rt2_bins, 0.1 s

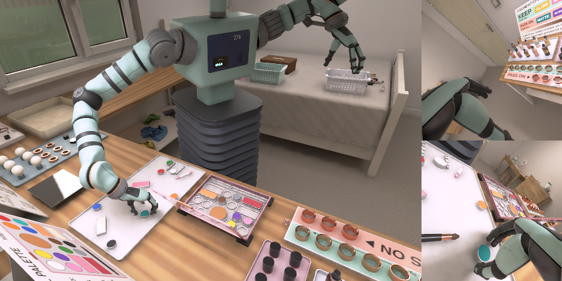R 258 -468 25, 0 0 -100, 44 90 0, 39, tips 12 13 105, 20 66 105, 6 65 105. L 418 176 411, 0 0 -100, -100 0 0, 81, tips 13 10 103, 18 -89 104, 3 -90 105. Base. Camera 863 -554 642, -73 43 -53, 53 85 -4

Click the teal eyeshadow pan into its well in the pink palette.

0 128 128 127 129 129 128 130 128 128 128 128 128 128 128 128 128 128 128 128 128 128 128 0 128 128 128 128 128 128 128 128 128 128 128 128
